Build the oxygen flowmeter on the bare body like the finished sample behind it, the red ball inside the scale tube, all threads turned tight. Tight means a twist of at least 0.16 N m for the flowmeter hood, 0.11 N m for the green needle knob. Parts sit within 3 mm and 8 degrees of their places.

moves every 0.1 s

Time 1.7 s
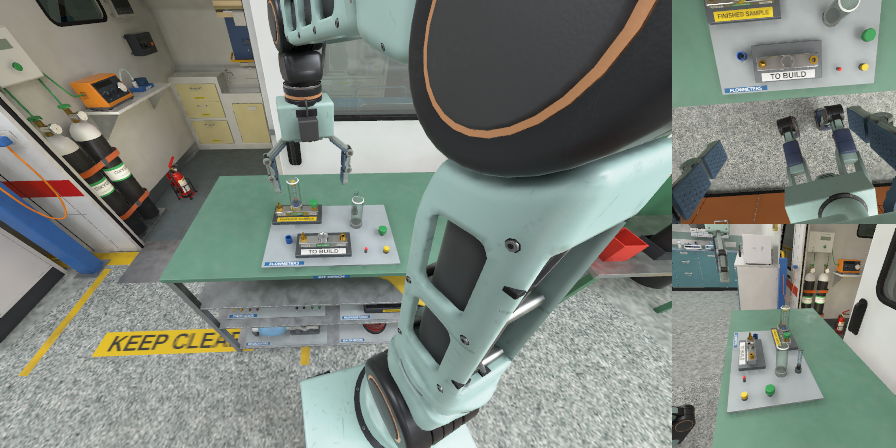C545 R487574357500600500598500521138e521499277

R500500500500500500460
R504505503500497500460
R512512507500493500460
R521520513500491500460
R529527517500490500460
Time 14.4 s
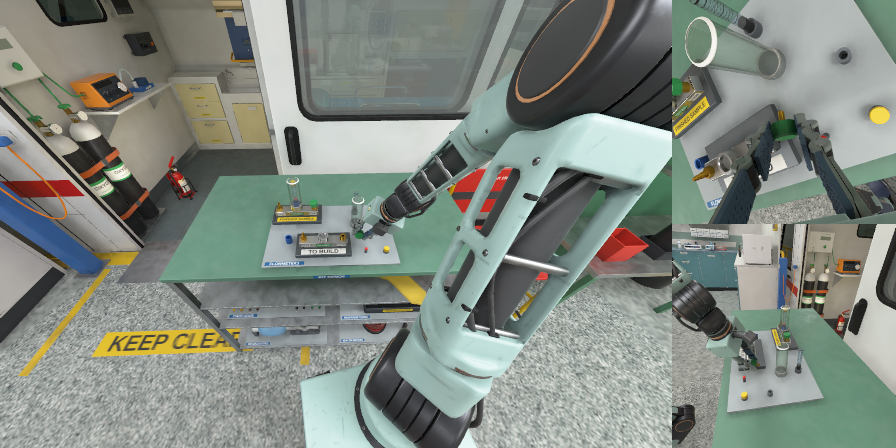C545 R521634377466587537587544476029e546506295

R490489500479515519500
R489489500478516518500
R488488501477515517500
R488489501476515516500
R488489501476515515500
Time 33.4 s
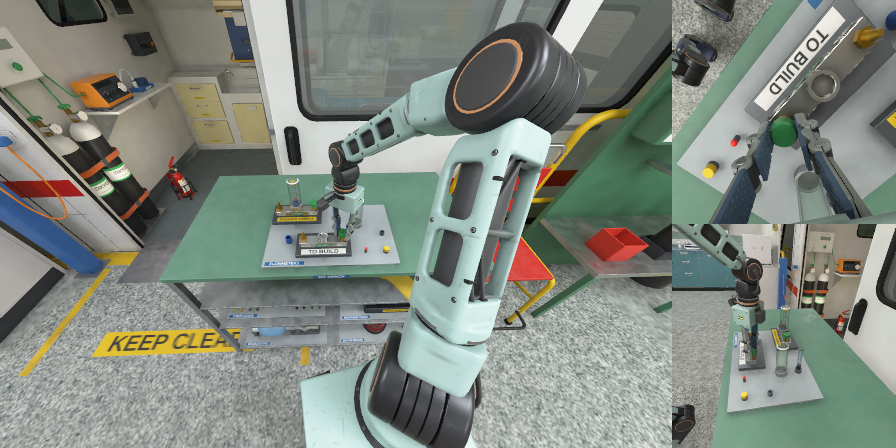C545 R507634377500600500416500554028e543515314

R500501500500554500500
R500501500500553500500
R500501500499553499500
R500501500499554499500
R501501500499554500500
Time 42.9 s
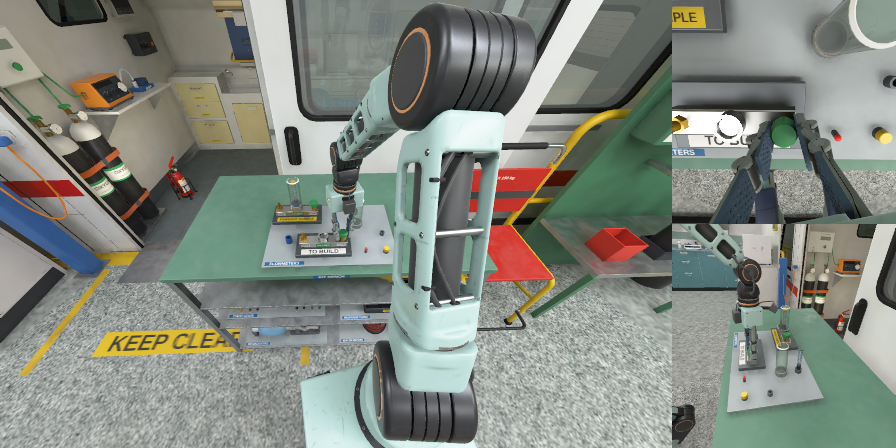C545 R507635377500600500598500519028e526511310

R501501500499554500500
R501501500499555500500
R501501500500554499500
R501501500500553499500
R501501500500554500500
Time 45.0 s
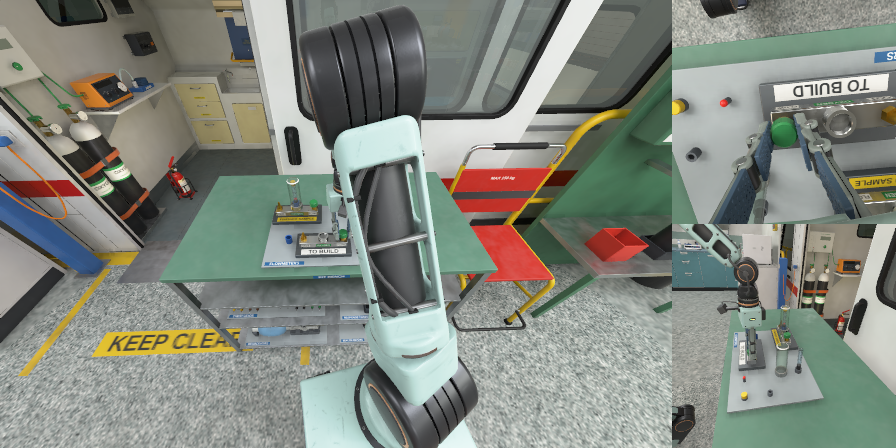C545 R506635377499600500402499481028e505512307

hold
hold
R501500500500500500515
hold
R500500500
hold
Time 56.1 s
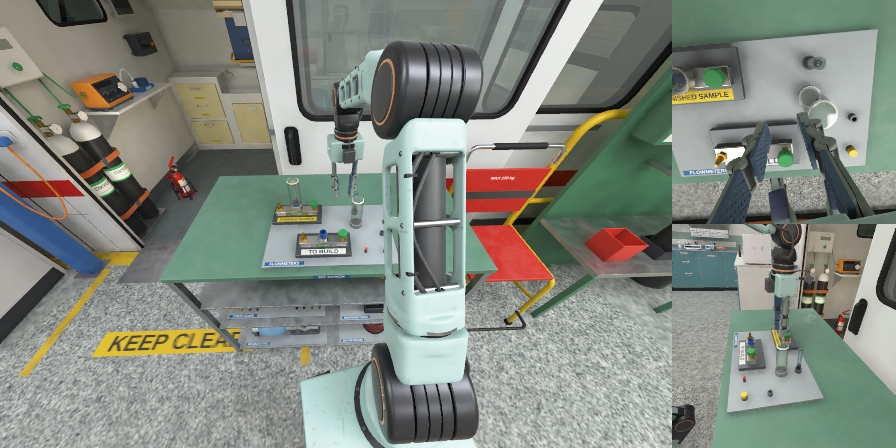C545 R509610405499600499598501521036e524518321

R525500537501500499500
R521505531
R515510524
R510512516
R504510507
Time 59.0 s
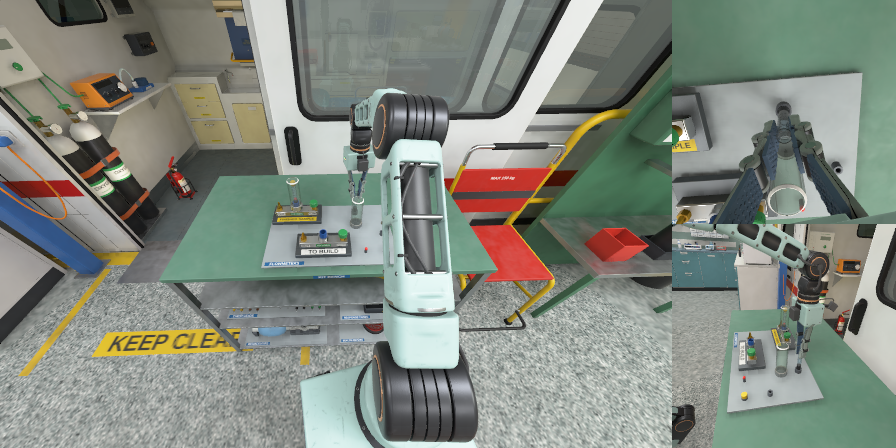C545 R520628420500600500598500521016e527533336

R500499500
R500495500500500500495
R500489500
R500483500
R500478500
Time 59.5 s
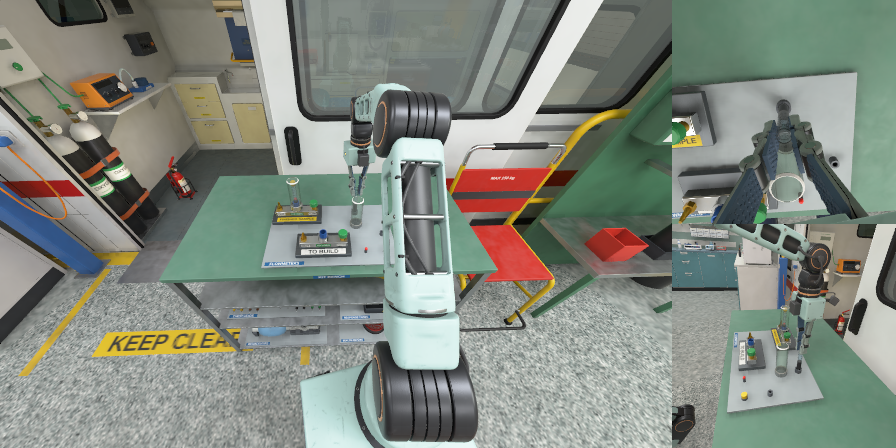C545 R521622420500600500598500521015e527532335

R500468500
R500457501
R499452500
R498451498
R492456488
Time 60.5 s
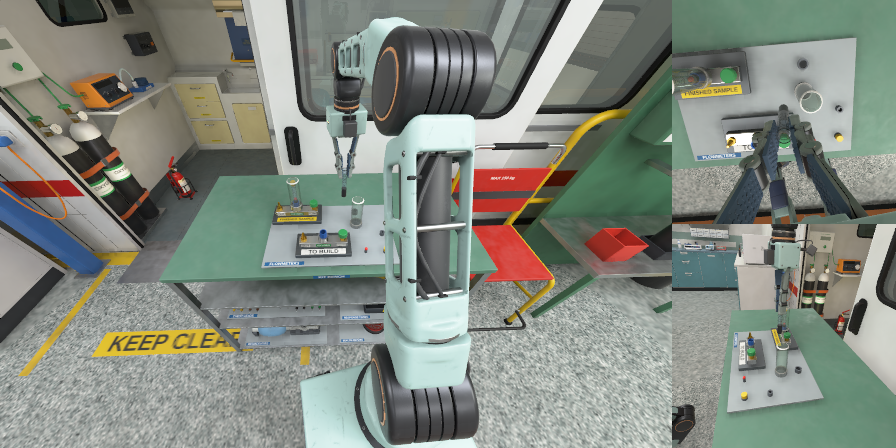C545 R506592400500600501598499521015e523514315

R472513458
R473515461
R476516465
R479516469
R484514477
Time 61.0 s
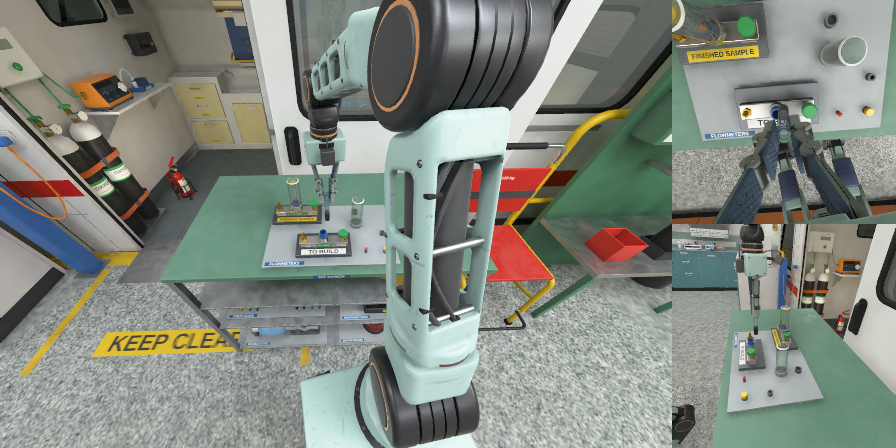C545 R493601381500600501598500521015e520506301

R488513482
R493509489
R497505495
R498503499
hold
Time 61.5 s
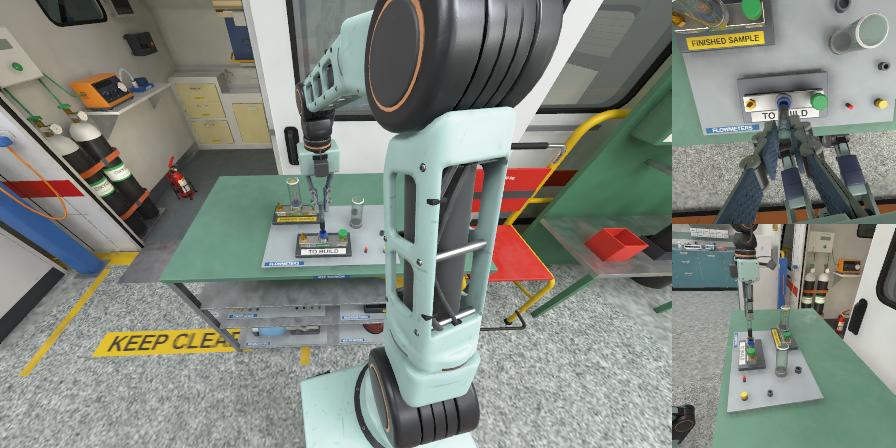C545 R490604376500600500598500521015e519505299

R500500500
hold
R500501500
R501507501
R501514501
R501517500
R500517500
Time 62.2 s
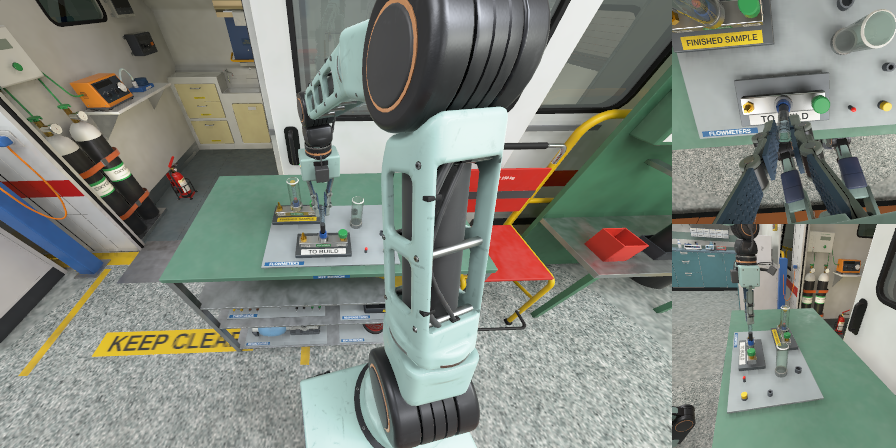C545 R490609377500600500598500521015e519506301

R500515500
R500512500
R500509500
R500505500
R500502500
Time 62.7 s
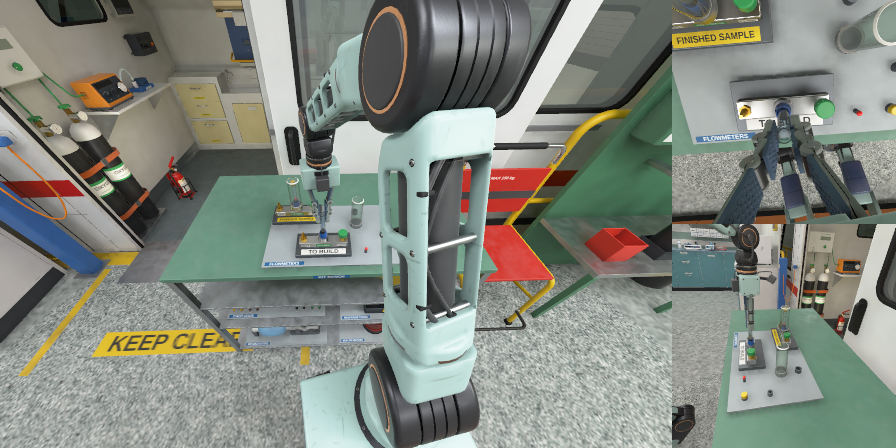C545 R490615377500600500598500521015e518507303

hold
hold
R500500500500500500514
hold
hold
hold
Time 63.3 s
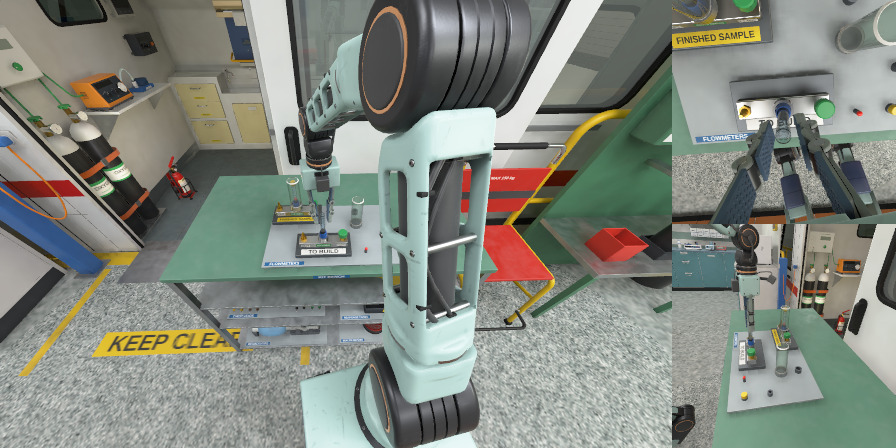C545 R490615377500600500598500521030e518507303

hold
hold
R500490500
R500473500
R506463499
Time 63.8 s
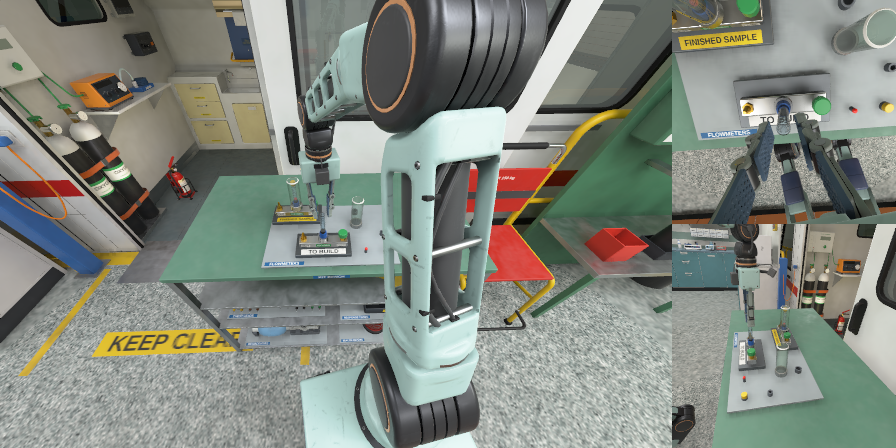C545 R490610377500600500598500521030e519506301

R516467497
R528485495
R537509494
R539527494
R538534494
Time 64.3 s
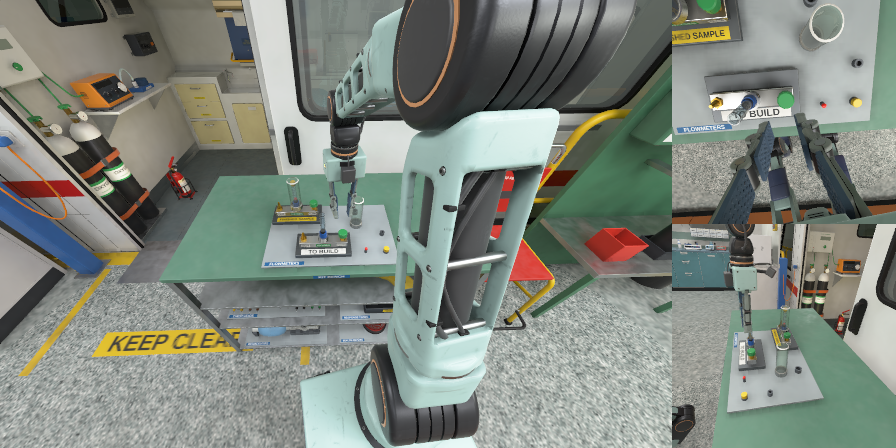C545 R508609374500600500598500521030e523504295

R535536494
R532538494
R529539494
R525536495
R520531497
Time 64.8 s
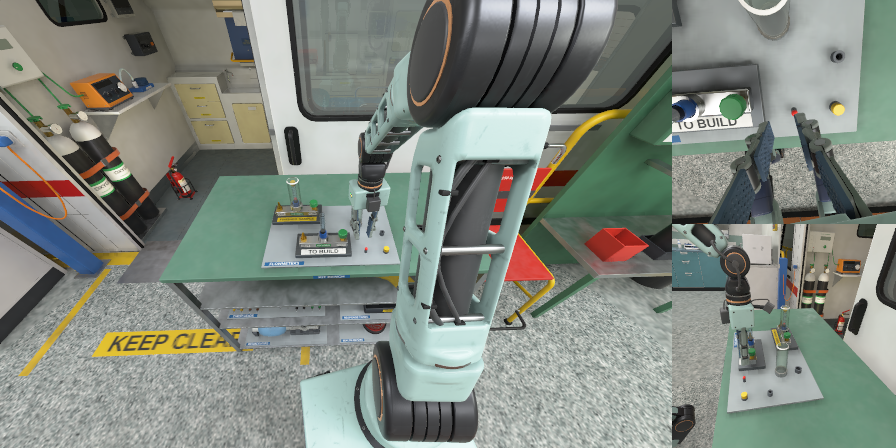C545 R522627371500600500598500521030e527506300

R513525498
R507518498
R503511499
R502505500
hold
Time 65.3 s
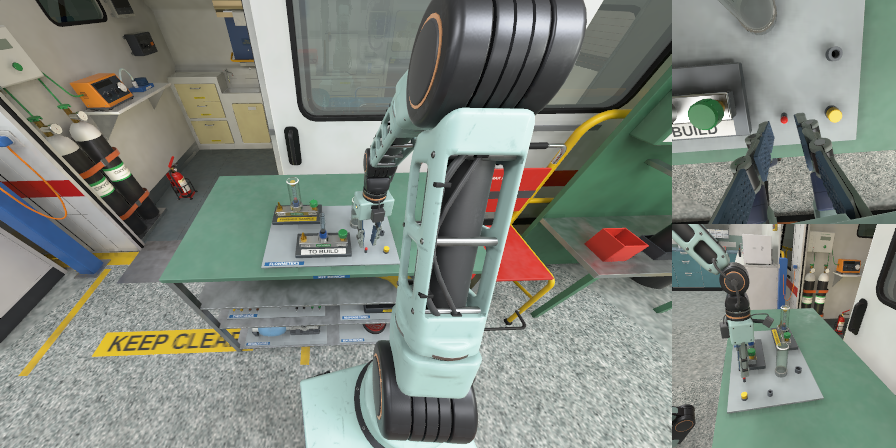C545 R527636370500600500598500521030e528508305

hold
hold
R499507500
R499513500
R500516500
R500514499
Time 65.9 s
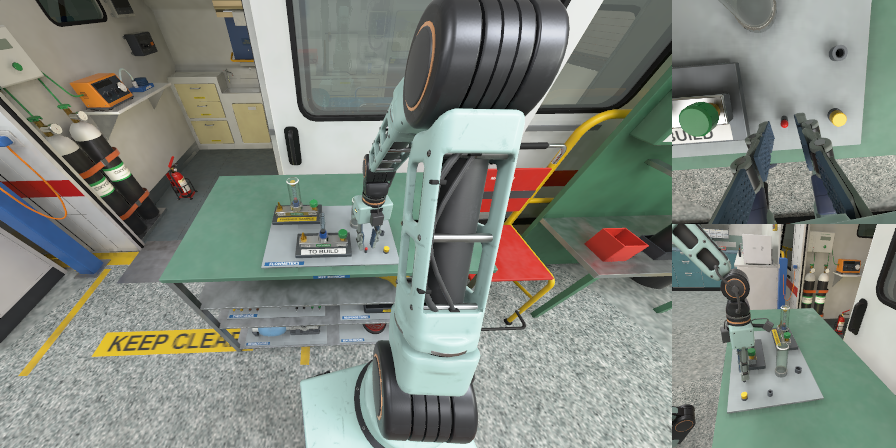C545 R526640370500600500598500521030e528509308

R500511499
R500506500
hold
R500501500
hold
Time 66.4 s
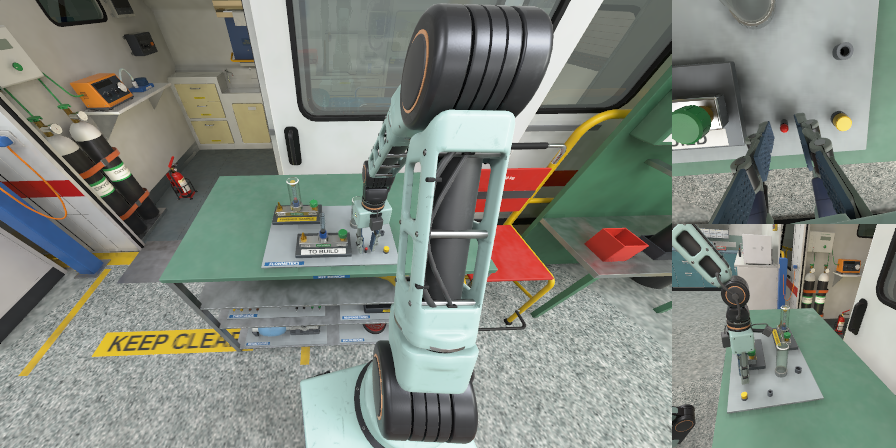C545 R526644370500600500598500521030e528510310

R500500500
R500499500500500500479
hold
R500500500
hold
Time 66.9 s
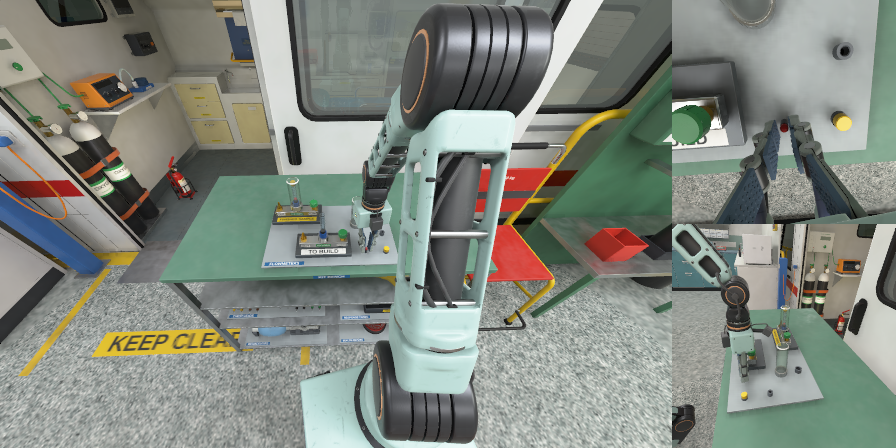C545 R526644370500600500598500521010e528510310

hold
hold
R500499500500500500497
R500493500
R499484500
R494472502
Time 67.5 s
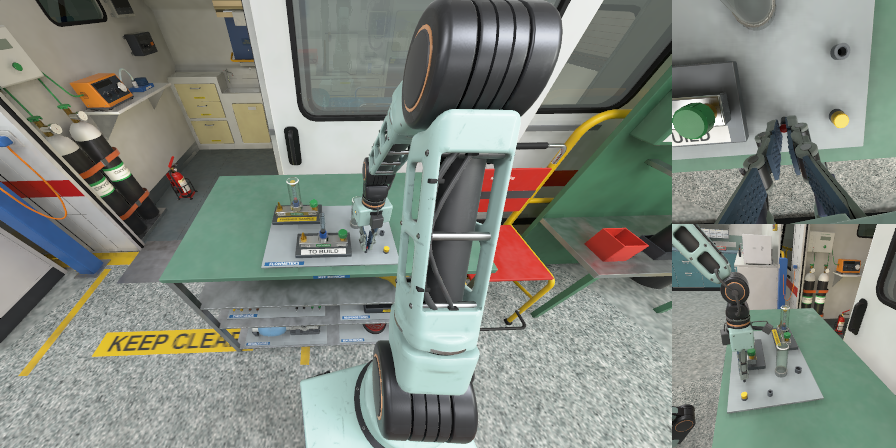C545 R526642370500600500598500521009e528509307

R488462503
R480458503
R474458504
R469460506
R467462506
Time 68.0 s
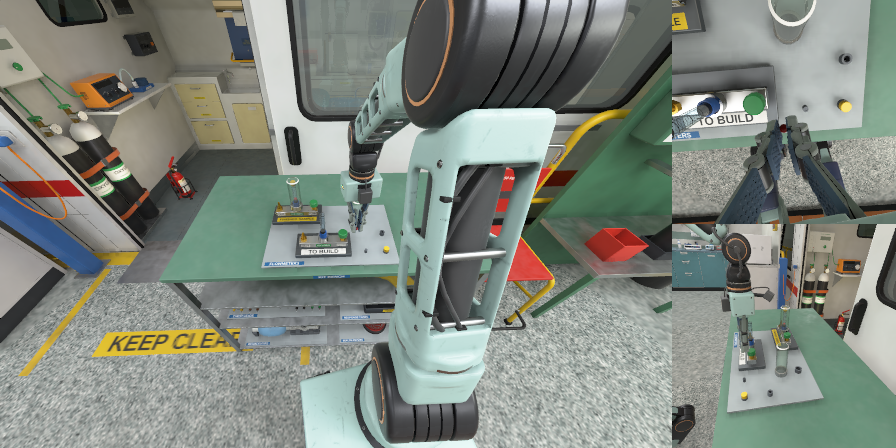C545 R515619372500600501598500521009e525504297

R464464506
R464467506
R465473507
R467480506
R472491505
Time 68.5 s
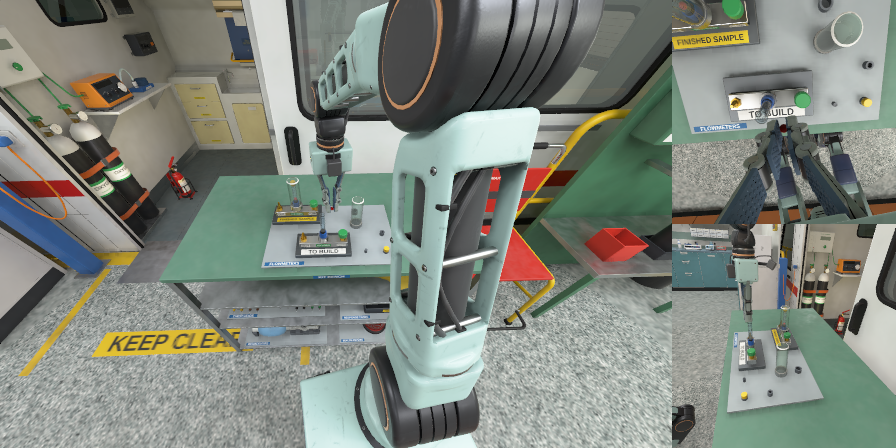C545 R496602376500600500598499521009e520504296

R479500504
R489505503
R496506501
hold
hold
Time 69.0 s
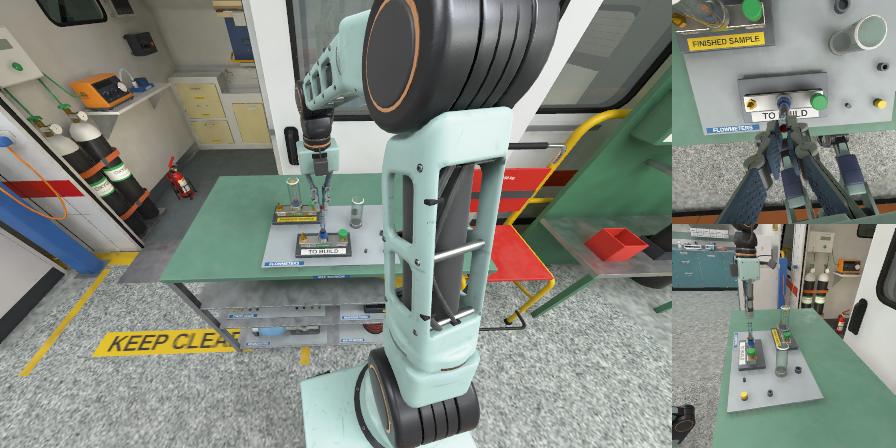C545 R490603377500600500598500521009e518505299

hold
R501505500
R501510500
R501511500
R501508500
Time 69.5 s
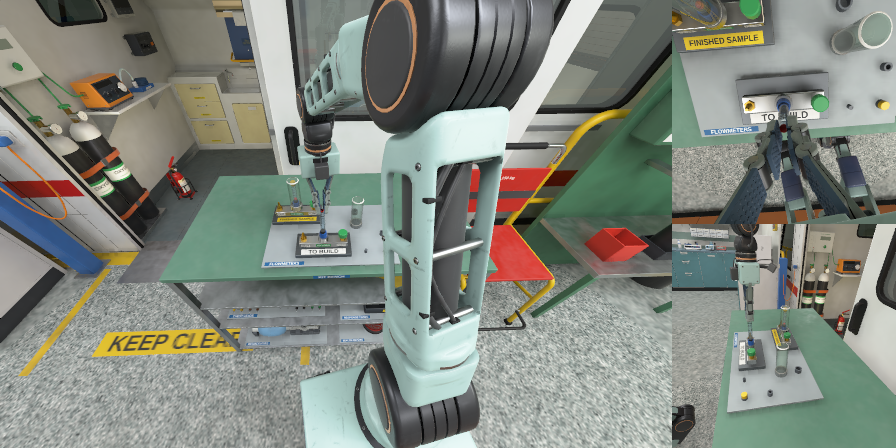C545 R490607377500600500598500521009e518506300

R500505500
R500503500
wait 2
R500500500
hold
R500500500500500500514
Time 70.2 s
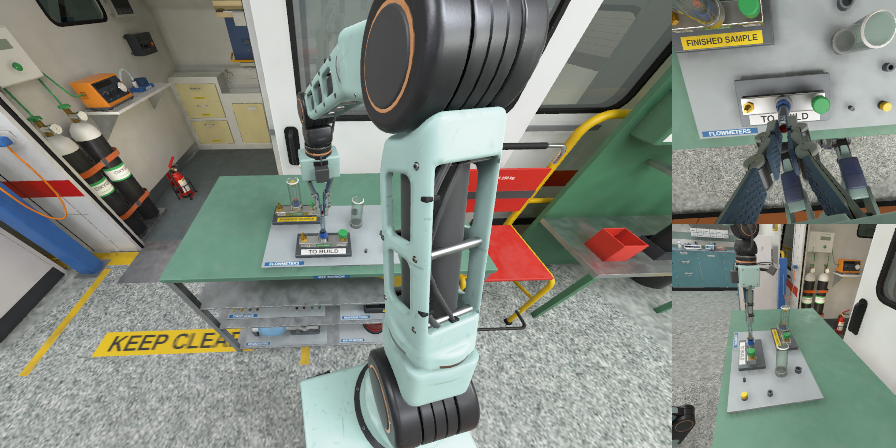C545 R490608377500600500598500521009e518506300

hold
hold
hold
hold
hold
R500492500
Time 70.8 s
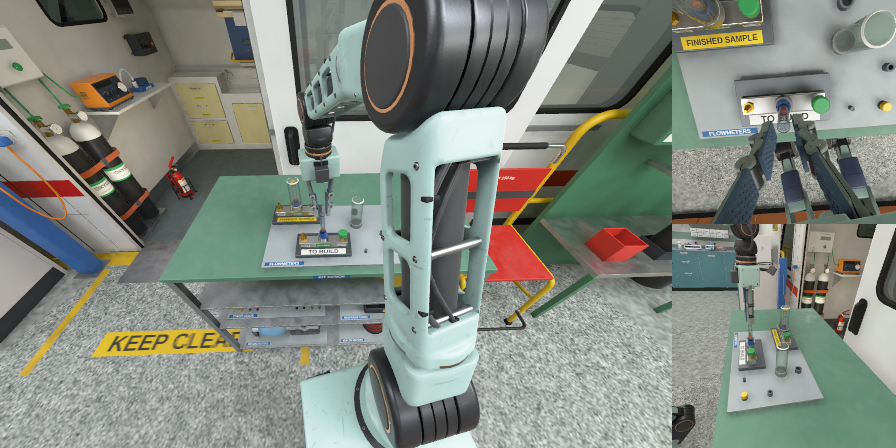C545 R490608377500600500598500521023e518506300

R503485500500500500513
R517486498
R533492497
R543502495
R546512495
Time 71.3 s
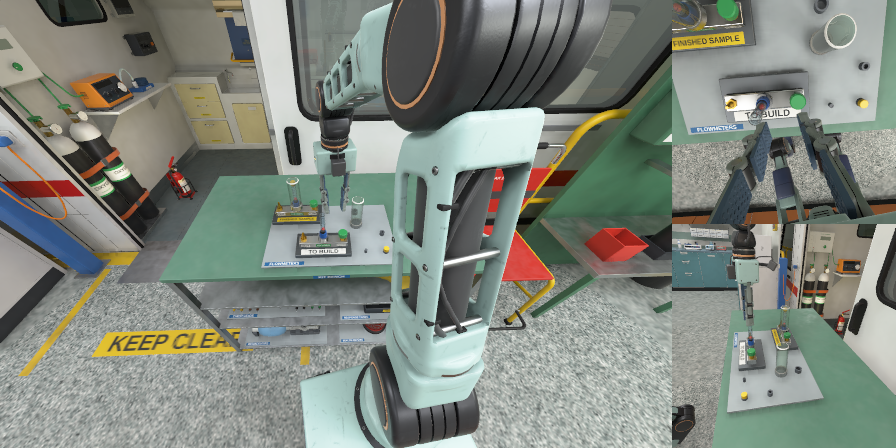C545 R500603376500600501598500521036e522504295

R546519495
R545521495
R543523495
R543526495
R541528496
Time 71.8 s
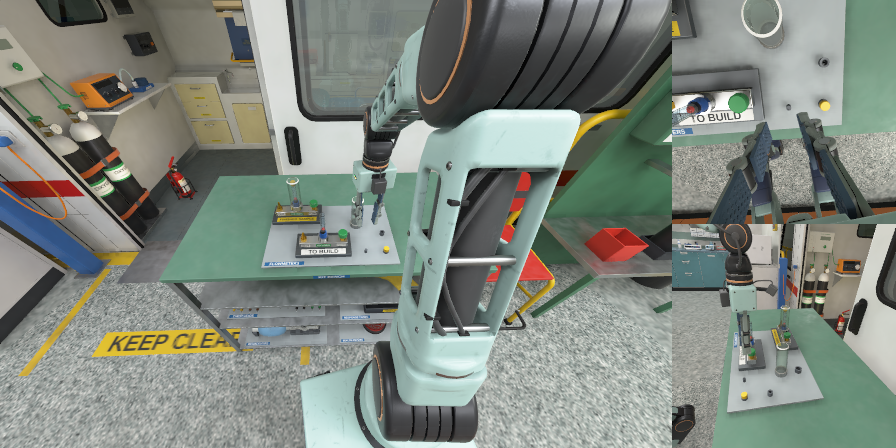C545 R527616372500600500598500521036e527504295

R538530496e514505512
R532530496
R526530497
R517525498
R510521499
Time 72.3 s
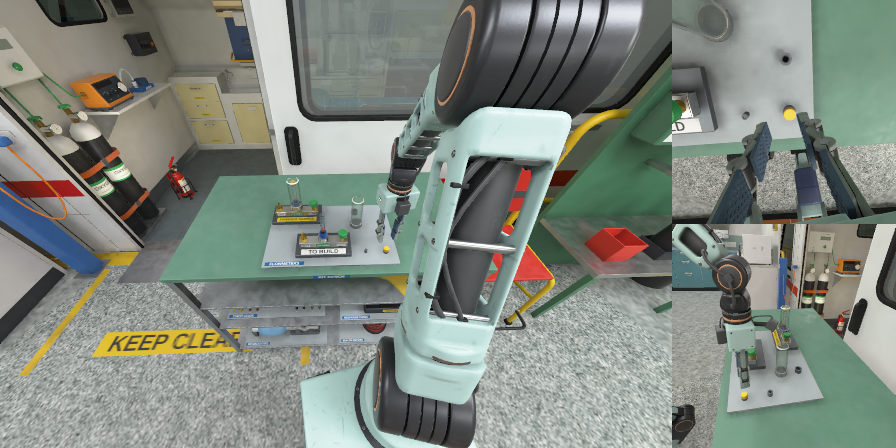C545 R543632370500600500598500521036e534507303

R505514499
R502509500
hold
hold
hold
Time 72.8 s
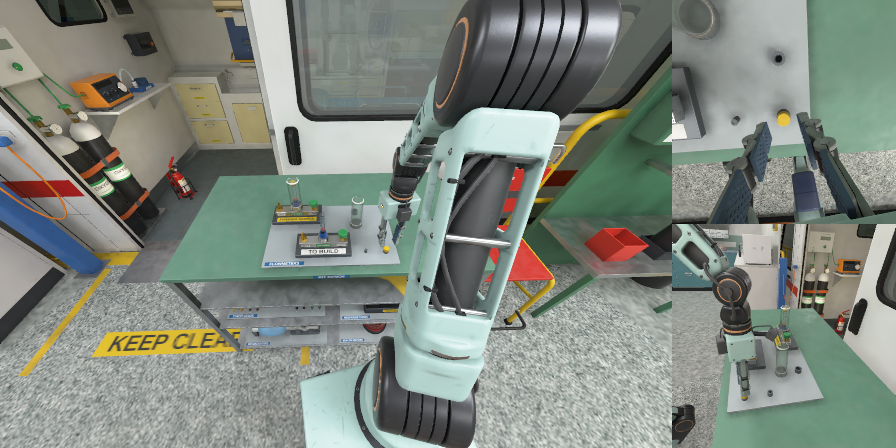C545 R544636371500600500598500521036e534508305

hold
R499508499
R499515499
R500519500
R500517500
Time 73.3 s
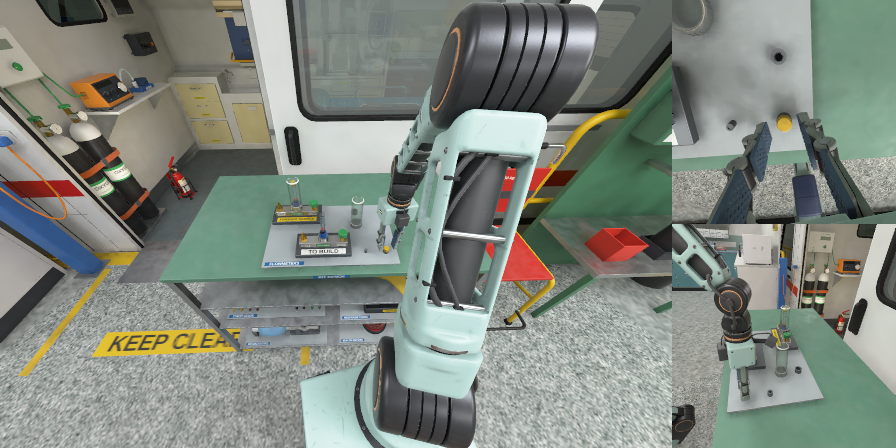C545 R544642370500600500598500521036e535510308

R500512500
R500507500
R500503500
R500501500
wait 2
R500500500500500500477
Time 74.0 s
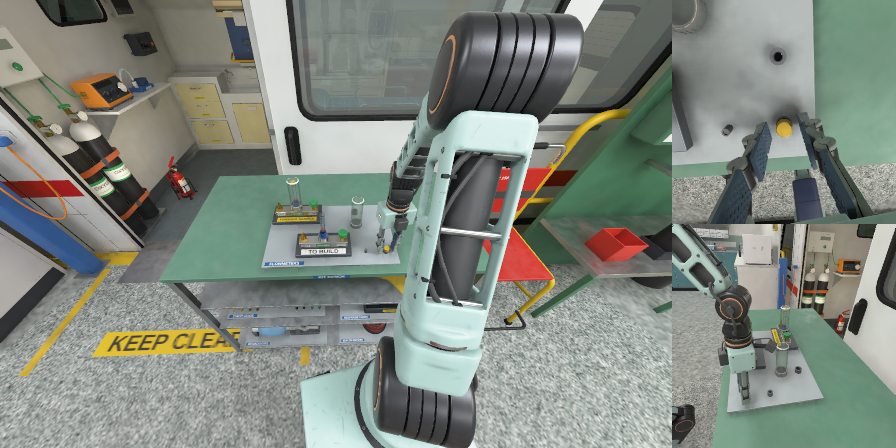C545 R544645370500600500598500521036e535511311

hold
hold
hold
hold
hold
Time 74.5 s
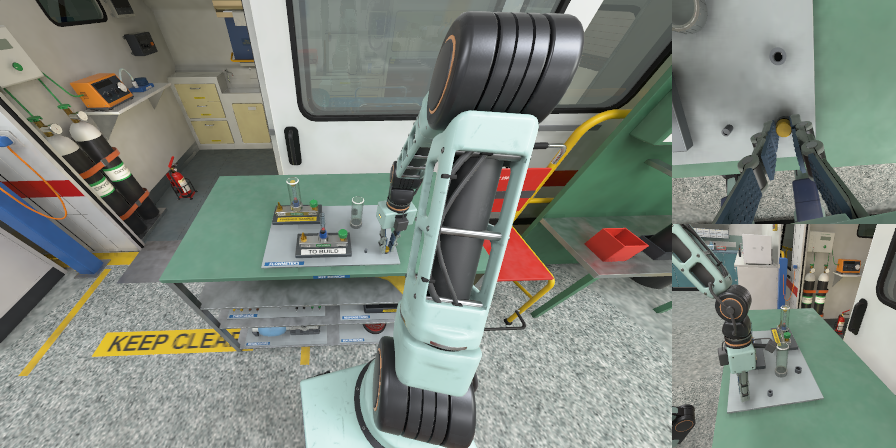C545 R544645370500600500598500521018e535511311

R500495500
R500486500
R493475501
R482468502
R471465504
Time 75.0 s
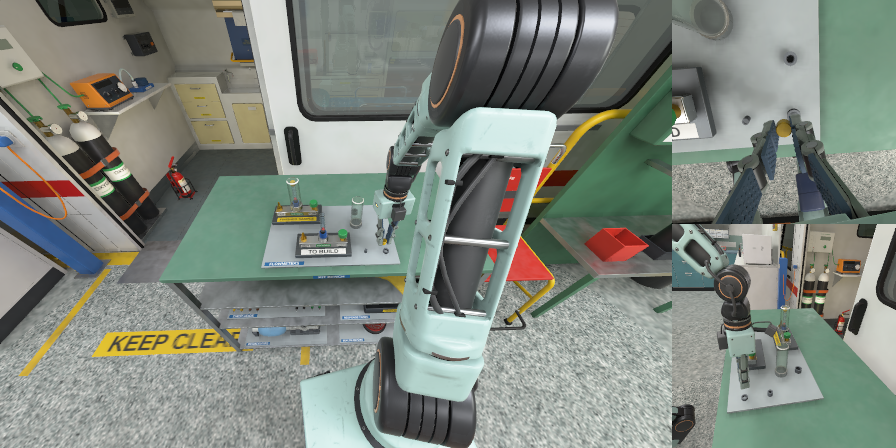C545 R539633371500600501598500521018e533508305

R465466504499500500500
R463467504
R462467504
R462468504
R460469505
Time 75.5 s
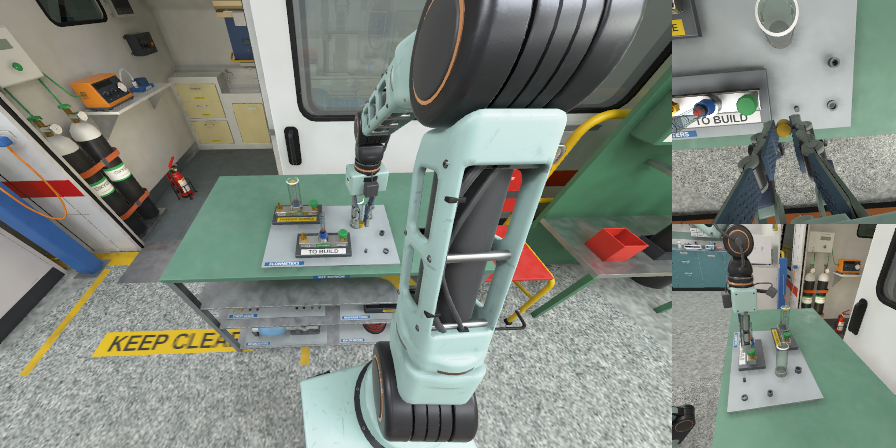C545 R518615373501600500598499521018e526504297

R459469505
R458471504
R461475504
R462478505
R468486504
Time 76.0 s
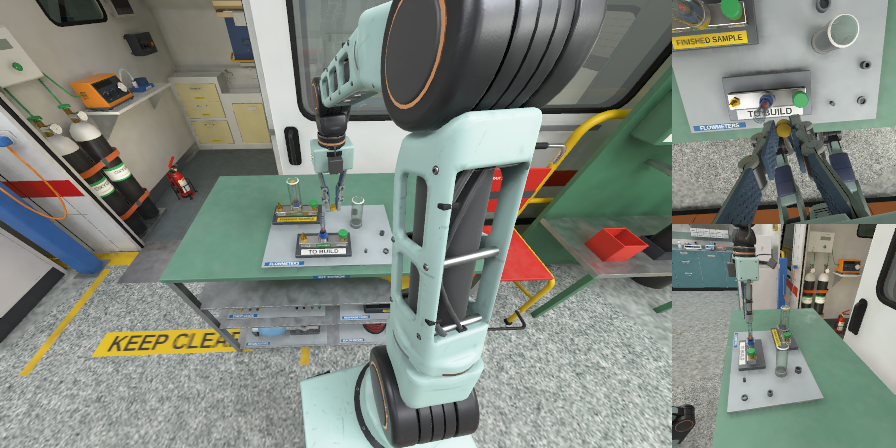C545 R497601376500600500598500521018e521504296

R474495503
R482502502
R491505501
R497504500
R500502500
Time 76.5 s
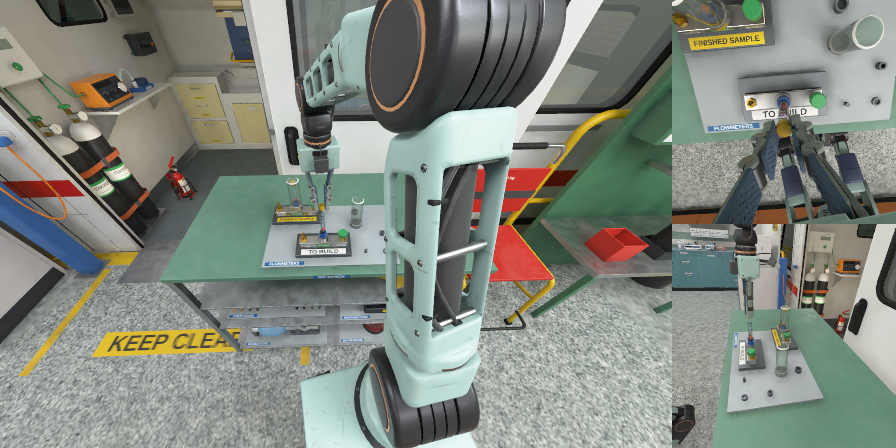C545 R490602377500600500598500521018e519505298

hold
hold
R500507500
R500513501
R500514501
R500511500
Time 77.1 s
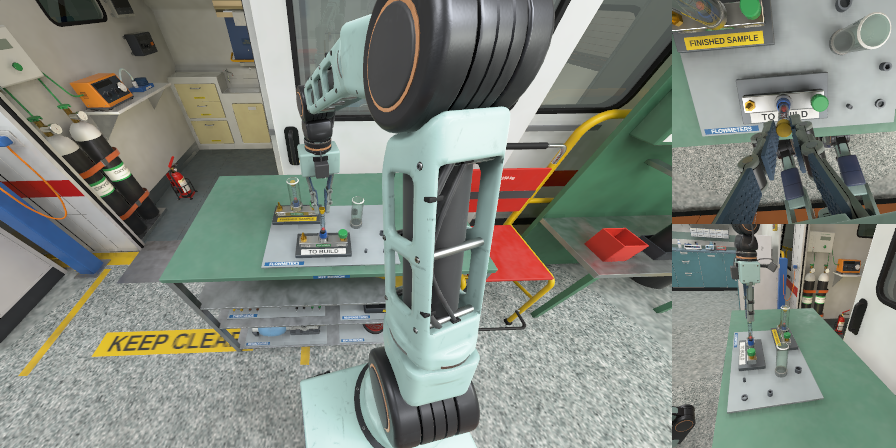C545 R490606377500600500598500521018e519506300

R500508499
R500505500
hold
hold
R500501500500500500514
